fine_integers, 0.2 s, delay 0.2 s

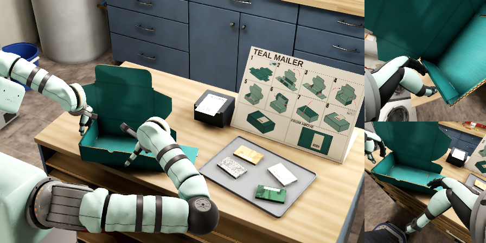R 423 -171 133, -27 48 -83, 96 7 -27, 81, tips 13 -19 99, 18 98 99, 3 99 100. L 498 87 97, -14 10 -98, -95 -28 11, 42, tips 13 -12 104, 17 -66 105, 4 -67 106. Base. Camera -513 -867 1178, 68 39 -62, 48 -88 -2
42323,-17062,13278,-18171,-18202,-2067,8060,1319,-1949,9887,1808,9768,9939,329,9857,10031,49841,8677,9696,24945,-18820,-2804,4171,1295,-1240,10411,1659,-6619,10507,448,-6721,10588,0,0,0

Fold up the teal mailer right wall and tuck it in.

41405,-17546,13172,-18105,-17836,-2480,8060,1322,-1959,9884,1811,9771,9936,379,9876,10006,49862,8664,8366,25112,-18766,-3044,4112,1267,-1187,10406,1666,-6607,10503,316,-6602,10494,-2,-2,1
